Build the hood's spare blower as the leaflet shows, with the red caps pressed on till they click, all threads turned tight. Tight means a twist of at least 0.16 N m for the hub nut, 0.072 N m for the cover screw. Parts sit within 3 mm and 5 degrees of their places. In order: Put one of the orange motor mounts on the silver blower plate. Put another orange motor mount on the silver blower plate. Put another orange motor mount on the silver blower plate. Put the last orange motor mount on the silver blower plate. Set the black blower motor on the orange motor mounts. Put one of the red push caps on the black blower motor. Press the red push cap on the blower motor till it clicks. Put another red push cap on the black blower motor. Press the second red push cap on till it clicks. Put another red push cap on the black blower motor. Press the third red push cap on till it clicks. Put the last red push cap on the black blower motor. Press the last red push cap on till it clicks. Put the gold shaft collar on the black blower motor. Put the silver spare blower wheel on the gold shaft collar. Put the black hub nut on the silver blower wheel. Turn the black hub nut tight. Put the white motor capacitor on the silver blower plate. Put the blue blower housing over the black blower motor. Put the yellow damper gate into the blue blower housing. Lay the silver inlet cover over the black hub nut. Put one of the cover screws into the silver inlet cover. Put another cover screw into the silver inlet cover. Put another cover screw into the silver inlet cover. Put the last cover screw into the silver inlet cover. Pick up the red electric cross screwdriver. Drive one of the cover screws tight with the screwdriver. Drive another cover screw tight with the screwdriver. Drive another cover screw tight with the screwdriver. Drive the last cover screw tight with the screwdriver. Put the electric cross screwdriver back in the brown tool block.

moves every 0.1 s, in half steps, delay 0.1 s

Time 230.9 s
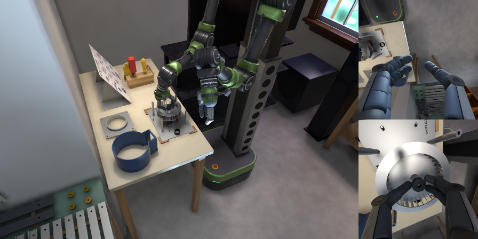C545 R485738512527596510590471533025t500478646i512519647m488520646e537665581 L527664417500600500518500402025t500522646i512480647m488480647e574663480

R500502502t500504499i500498499m500499499
Rt500509497i500495497m500496498
Rt500513495i500491496m500492497
Rt500512496
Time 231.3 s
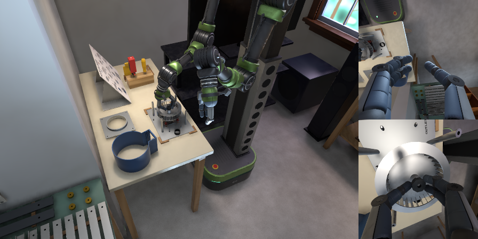C545 R485738512527596510590471533022t500479645i512518646m488519646e537665581 L527664417500600500518500402025t500522646i512480647m488480647e574663480

R500500502500508500500i500490497m500491497
R501500504500520500500
R501500504500546500500
R501500506500578500500
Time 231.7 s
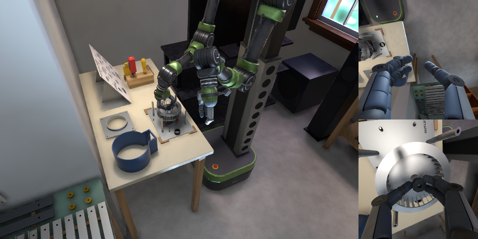C545 R485738512527596508592471528021t500480644i512517646m488519646e537665581 L527664417500600500518500402025t500522646i512480647m488480647e574663480

R501500508500610500500
R501500510500634502500
R503500510500646502500
R503500510502652502500
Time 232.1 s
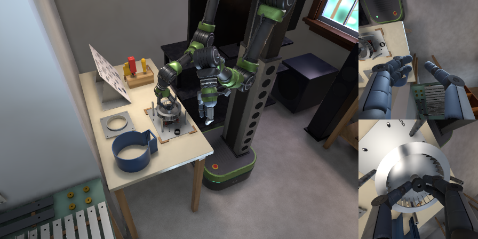C545 R485738513528596492592471473021t500480645i512517646m488518646e537665581 L527664417500600500518500402025t500522646i512480647m488480647e574663480

R505500507502652500500
R505500507502654500500
R507500505500654500500
R507500505500654500500
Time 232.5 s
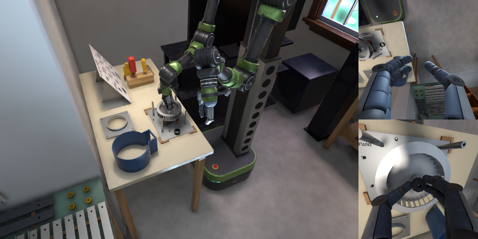C545 R486738513513596474543471414021t500480645i512517646m488518646e537665581 L527664417500600500518500402025t500522646i512480647m488480647e574663480

R506500503500652500500
R506500503502652500500
R506500501502654500500
R506500499502654500500
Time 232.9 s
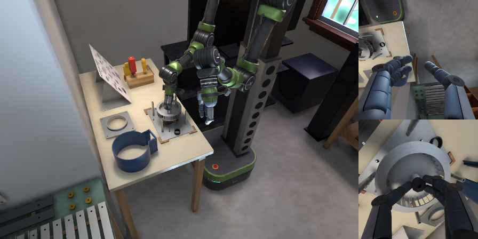C545 R486738513489596473466471411021t500480645i512517646m488518646e537665581 L527664417500600500518500402025t500522646i512480647m488480647e574663480

R506500499500654500500
R504500497500654500500
R504500497500654500500
R502500498500654498500
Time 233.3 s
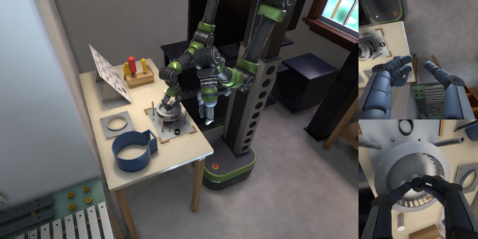C545 R486738513473596490411471465021t500480645i512517646m488518646e537665580 L527664417500600500518500402025t500522646i512480647m488480647e574663480

R501500496498654498500
R499500496498654500500
R497500496498654500500
R498500498498654500500
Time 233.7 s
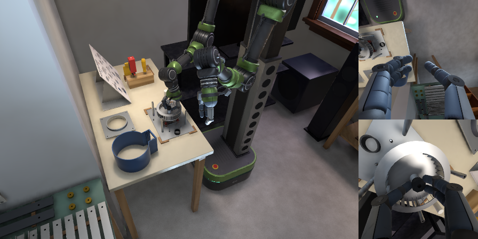C545 R486738512474596513414471543021t500480645i512517646m488518646e537665580 L527664417500600500518500402025t500522646i512480647m488480647e574663480

R496500499498654500500
R496500499500654500500
R494500501500650500500
R494500501500644502500
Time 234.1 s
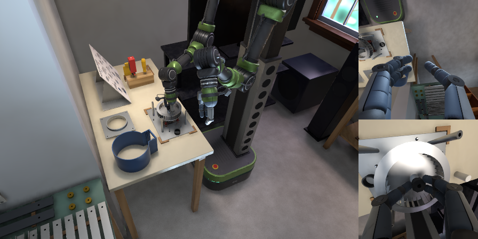C545 R486738512493596528474471592021t500480645i512517646m488518646e537665581 L527664416500600500518500402025t500522646i512480647m488480647e574663480

R496500503498624502500
R496500503498594502500
R498500502498562502500
hold
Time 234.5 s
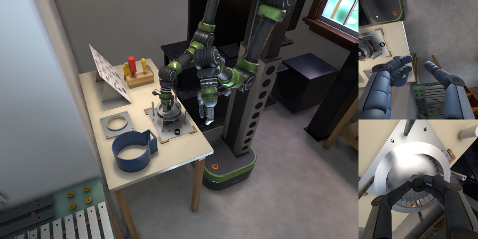C545 R485738512511596527535471589021t500480645i512517646m488518646e537665581 L527664417500600500518500402025t500522646i512480647m488480647e574663480

hold
hold
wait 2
Rt500508497i500494497m500494498
Rt500503499i500498499m500498499
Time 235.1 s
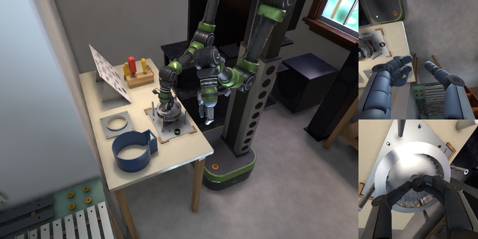C545 R485738512512596525543472586023t500479645i512518646m488519646e537665581 L527664417500600500518500402025t500522646i512480647m488480647e574663480

Rt500499500i500501500m500501500
Rt500498500i500502500m500502500
Rt500497500i500503500m500503500
Rt500497500
Rt500498500i500502500m500502500
Rt500499500
R502502502500498500500i500503500m500501500
R502502502500488500500i500503500m500501500
R502500502500470500500t500499500m500502500
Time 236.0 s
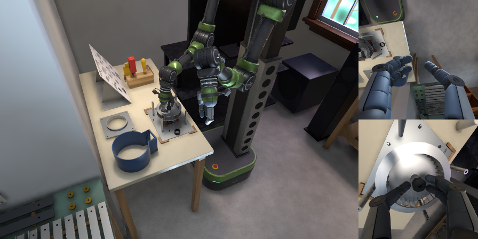C545 R485738512512596526543472586030t500476645i512523646m488523646e537665581 L527664417500600500518500402025t500522646i512480647m488480647e574663480

R504500501500438500500
R506500501500406498500
R508502503500378498500t500499501
R508502503500360498500
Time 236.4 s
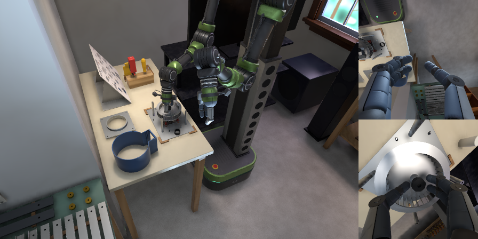C545 R486738512503596529512471595033t500475645i512524647m488525646e537665581 L527664417500600500518500402025t500522646i512480647m488480647e574663480

R506502503498352500500
R506502503498348498500
R507502505498348498500
R507500505498348498500
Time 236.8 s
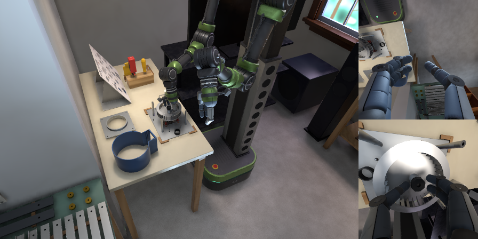C545 R486738512482596523441471575034t500474646i512524647m488525646e537665581 L527664417500600500518500402025t500522646i512480647m488480647e574663480

R505500507500348498500
R503500508500348498500
R501502508500346498500
R501502508500346498500
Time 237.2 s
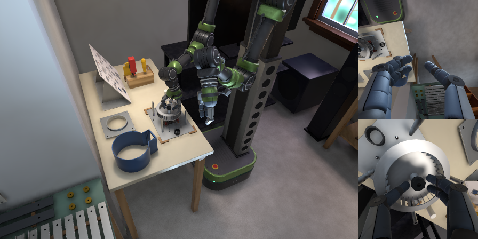C545 R486738513471596502405471507034t500474646i512524647m488525646e537665581 L527664417500600500518500402025t500522646i512480647m488480647e574663480

R501502508500348498500
R499502508502348498500
R499502506502348500500
R497500506502348500500
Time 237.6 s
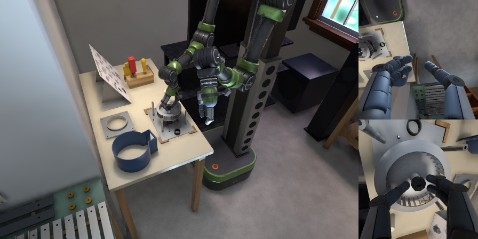C545 R486738513479596480430471435034t500474646i512524647m488525646e537665581 L527664417500600500518500402025t500522646i512480647m488480647e574663480

R497502504500348500500
R497502504502348500500
R496502503502346500500
R496500503502346500500
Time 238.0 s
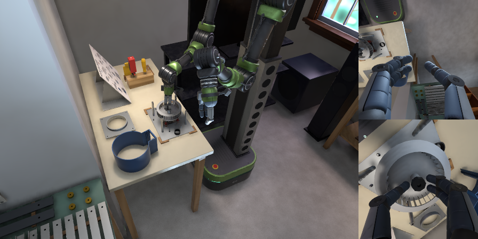C545 R485738513500596471500471404034t500474646i512524647m488525646e537665580 L527664417500600500518500402025t500522646i512480647m488480647e574663480

R496500501500346500500
R496500501500348500500
R496502501500348502500
R498502498500348502500
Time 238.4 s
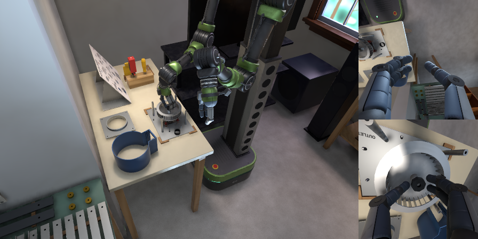C545 R485738513522596481571471436034t500474646i512524647m488525646e537665580 L527664417500600500518500402025t500522646i512480647m488480647e574663480

R498502498500354502500
R499500496500364502500
R498500498498392502500
R500500500498422502500
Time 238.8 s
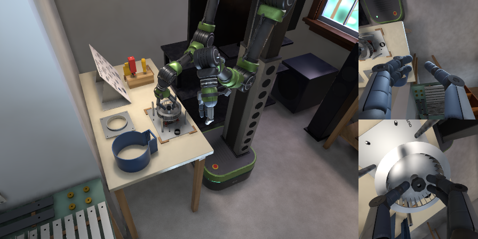C545 R485738512529596502596471504034t500474646i512524647m488525646e537665580 L527664417500600500518500402025t500522646i512480647m488480647e574663480

R500502502498456500500
R500502502500478500500
hold
hold
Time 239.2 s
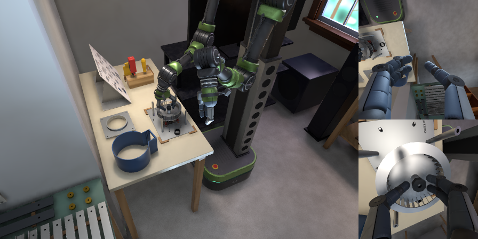C545 R485738512527596509591472529034t500474646i512524647m488525646e537665581 L527664417500600500518500402025t500522646i512480647m488480647e574663480

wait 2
Rt500506500i500495500m500496501
hold
Rt500506500i500495500m500496500
Rt500506500i500495500m500494500
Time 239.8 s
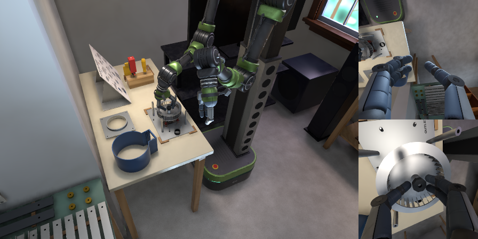C545 R485738512527596509591472530027t500478646i512521647m488522647e537665581 L527664417500600500518500402025t500522646i512480647m488480647e574663480

Rt500501500i500498500m500494500
Rt500503498i500498499m500498499
Rt500508497i500494498m500495498
Rt500514495i500491497m500492497
R500500502500508500500t500514495i500490497m500490497
R501500504500520500500t500514495
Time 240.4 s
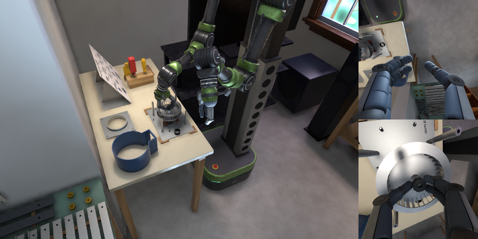C545 R485738512527596509591472530021t500481645i512519646m488520647e537665581 L527664417500600500518500402025t500522646i512480647m488480647e574663480

R503500506500546500500t500513495m500490496
R503500508500578500500
R503500508500610500500
R503500508500632500500
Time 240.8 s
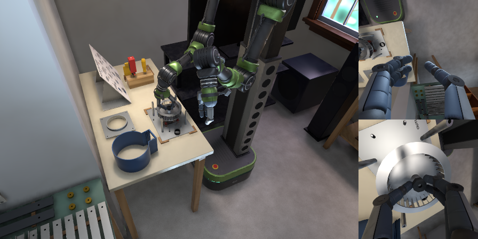C545 R485738513529596502596471505021t500481645i512518646m488519646e537665581 L527664417500600500518500402025t500522646i512480647m488480647e574663480

R503500510500644502500
R503500508500650502500
R505500507500652502500
R505500505500652500500
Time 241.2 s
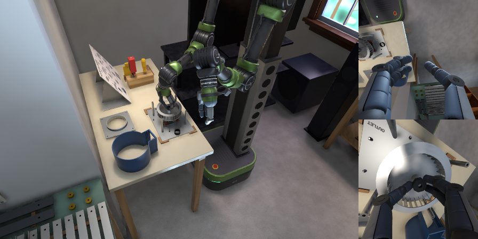C545 R485738513521596481572471437021t500481645i512518646m488519646e537665581 L527664417500600500518500402025t500522646i512480647m488480647e574663480

R507500505500652500500
R506500503502652500500
R506500501502654500500
R506500499502654498500
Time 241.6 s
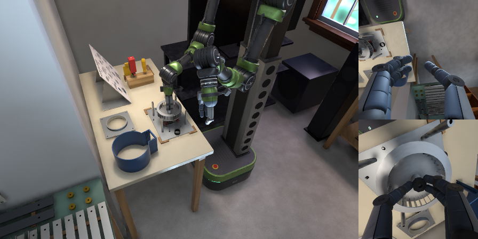C545 R486738513500596471503471404020t500481645i512518646m488519646e538665581 L527664417500600500518500402025t500522646i512480647m488480647e574663480

R506500499500654500500
R506500499500652498500
R504500497500652500500
R503500496498652500500
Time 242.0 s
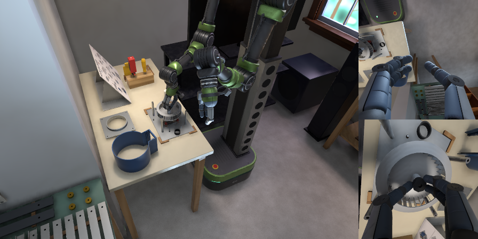C545 R486738513479596481431471433020t500481645i512518646m488519646e537665580 L527664417500600500518500402025t500522646i512480647m488480647e574663480

R501500496498654500500
R501500496498654500500
R499500494498654498500
R499500496498654500500
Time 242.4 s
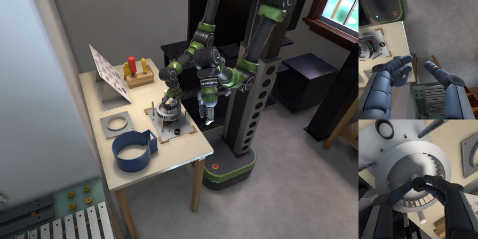C545 R486738513471596503404471505020t500481645i512518646m488519646e537665580 L527664416500600500518500402025t500522646i512480647m488480647e574663480

R497500496498654500500
R496500497498654500500
R496500499496654503500
R494500499498654502500
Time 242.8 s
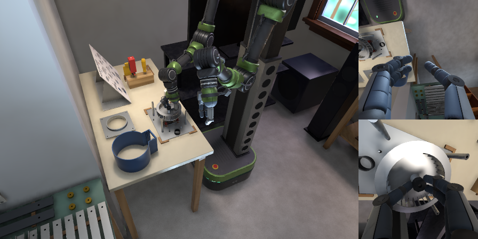C545 R486738512482596523439471573021t500481645i512518646m488519646e537664580 L527664416500600500518500402025t500522646i512480647m488480647e574663480

R494500501498650502500
R494500501498644502500
R494500503498624502500
R496500503498596502500
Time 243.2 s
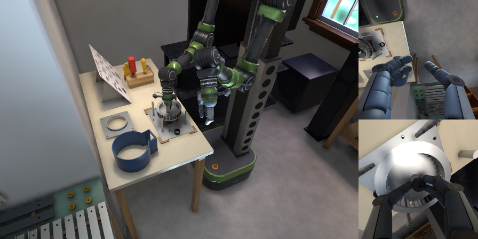C545 R485738512504595529510470595021t500481645i512518646m488519646e537665580 L527664416500600500518500402025t500522646i512480647m488480647e574663480

R496500503498562502500
hold
hold
R500500500500504502500
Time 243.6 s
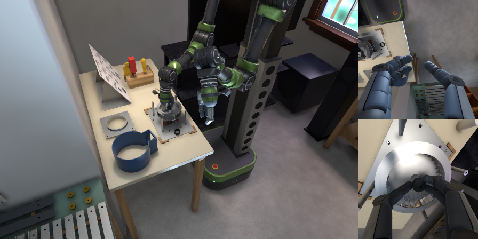C545 R485738512513596526542471586020t500481645i512518646m488519646e537665581 L527664417500600500518500402025t500522646i512480647m488480647e574663480

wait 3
Rt500506498i500495498m500495499
Rt500499500i500499500m500499500
Rt500498500i500501500m500501500
R500500502t500497500i500502500m500502500
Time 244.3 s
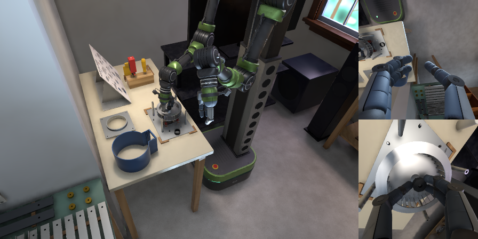C545 R485738512513596526543471586024t500479645i512520647m488520647e537665581 L527664417500600500518500402025t500522646i512480647m488480647e574663480

R500500502t500497500i500504500m500504500
Rt500497500
Ri500503499m500503499
Rt500498500i500502500m500501500
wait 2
R502502502500494500500t500499500
R502502502500482500500
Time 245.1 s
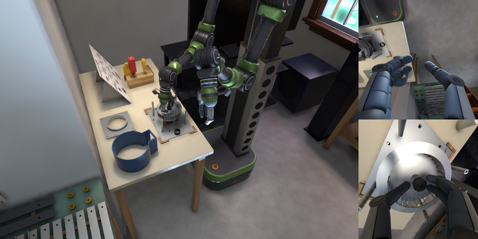C545 R485738512513596526543471586033t500475645i512525647m488525647e537665581 L527664417500600500518500402025t500522646i512480647m488480647e574663480

R504502501500454500500
R504500501500422500500
R506500503500390500500
R508500503498368500500
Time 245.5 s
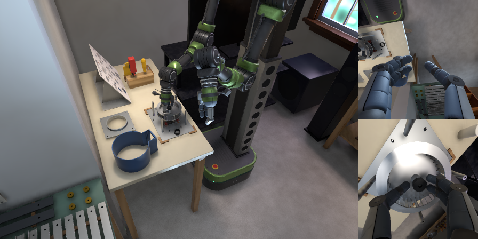C545 R485738512508596528526471592033t500474645i512525647m488525647e537665581 L527664417500600500518500402025t500522646i512480647m488480647e574663480

R508502503498356498500
R506502503498350498500
R506502503498348498500
R505500505498346498500
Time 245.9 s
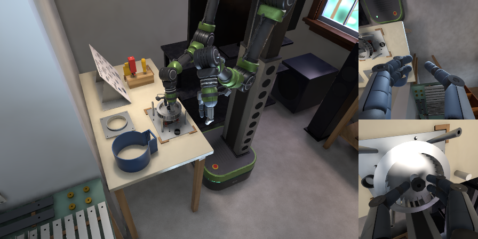C545 R486738512487596526458471586033t500474645i512525647m488525647e537665581 L527664417500600500518500402025t500522646i512480647m488480647e574663480

R505500505500346498500
R505500507500348498500
R503502508500348498500
R503502508500348498500
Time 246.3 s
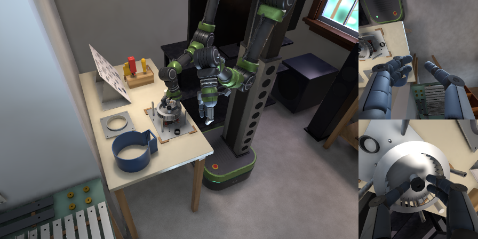C545 R486738513472596508408471526033t500474645i512525647m488525647e537665581 L527664417500600500518500402025t500522646i512480647m488480647e574663480

R501502508500348498500
R499502508500348498500
R499502508500348500500
R497502506502348500500
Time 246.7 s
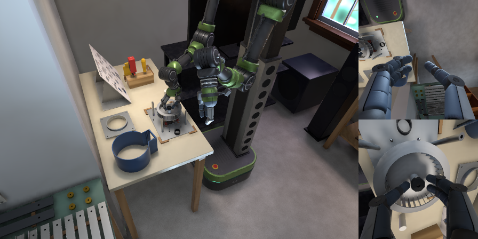C545 R486738513475596485418471450033t500474645i512525647m488525647e537665581 L527664417500600500518500402025t500522646i512480647m488480647e574663480

R497500506502348500500
R497500504502348500500
R497500504502346500500
R496502503502346500500
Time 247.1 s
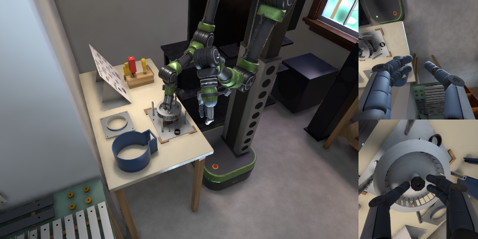C545 R485738513494596472481471406033t500474645i512525647m488525647e537665580 L527664417500600500518500402025t500522646i512480647m488480647e574663480

R496502501500346500500
R496502501500348500500
R496502499500348500500
R496502499500348502500
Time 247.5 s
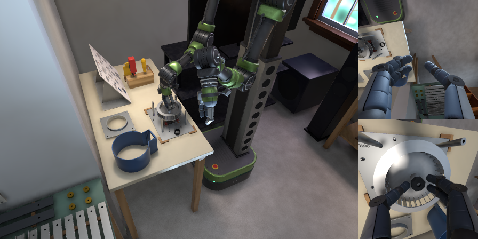C545 R485738513517596477556471423033t500474645i512525647m488525647e537665580 L527664417500600500518500402025t500522646i512480647m488480647e574663480

R498500498500350502500
R500500498500356502500
R500500498498378502500
R500502498498406502500
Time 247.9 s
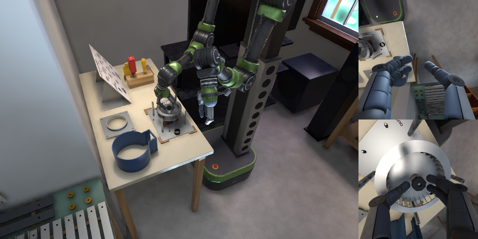C545 R485738513529596497595471488033t500474645i512525647m488525647e537665580 L527664417500600500518500402025t500522646i512480647m488480647e574663480

R498502500498440502500
hold
R500500502500486500500
hold
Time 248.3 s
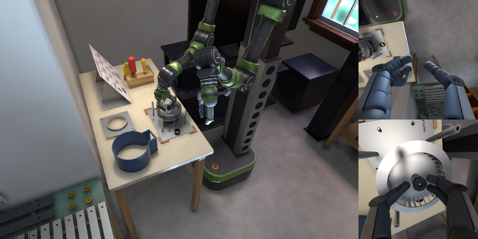C545 R485738512527596508592472528033t500474645i512525647m488525647e537665581 L527664417500600500518500402025t500522646i512480647m488480647e574663480

hold
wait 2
R503502504500498500500
R503502504500496500500
R504502503500492500500
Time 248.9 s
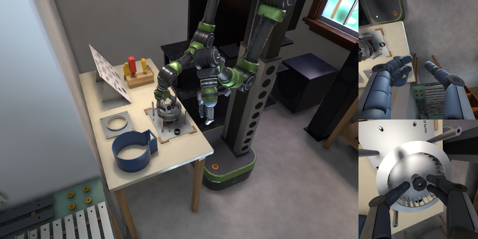C545 R485738512527596509591472530033t500474645i512525647m488525647e537665581 L527664417500600500518500402025t500522646i512480647m488480647e574663480

R504502503498492500500
hold
hold
R500500502500498500500
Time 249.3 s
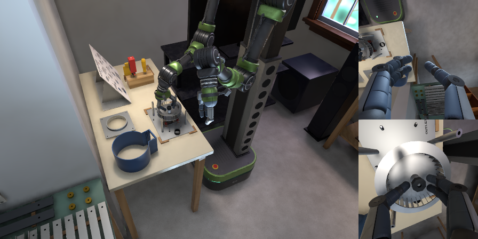C545 R485738513527596510590472534033t500474645i512525647m488525647e538665581 L527664417500600500518500402025t500522646i512480647m488480647e574663480

hold
hold
hold
Rt500504500i500495500m500495500
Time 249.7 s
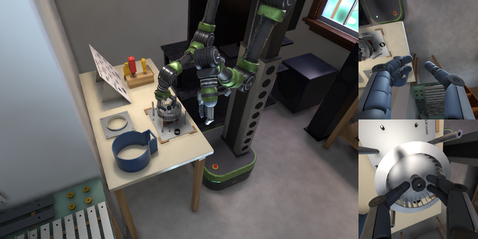C545 R485738513527596510590472534033t500474645i512525647m488525647e538665581 L527664417500600500518500402025t500522646i512480647m488480647e574663480

hold
Rt500504500i500494500m500495500
Rt500504500i500494500m500495500
Rt500499500i500494500m500494500
